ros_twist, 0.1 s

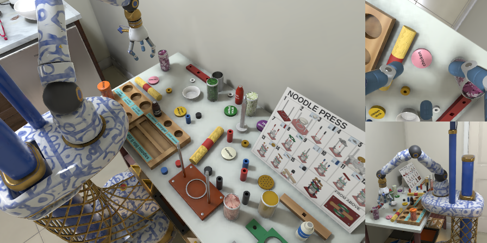R 481 244 159, 0 -1 -100, 100 0 0, 66, tips 0 -41 147, 36 20 147, -35 20 147. Base. Camera 31 -720 878, 34 54 -77, 77 -63 -10

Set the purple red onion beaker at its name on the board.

twist: {linear: {x: 0.226, y: 0.017, z: -0.009}, angular: {x: -0.01, y: -0.01, z: 0.05}}
gripper: {position: 0.066}
thumb: {thumb_x: 0.000, thumb_y: 0.000, thumb_z: 0.000}
index: {index_x: 0.000, index_y: 0.000, index_z: 0.000}
middle: {middle_x: 0.000, middle_y: 0.000, middle_z: 0.000}
cmd_vel: {linear: {x: 0.000, y: 0.000}, angular: {z: 0.00}}
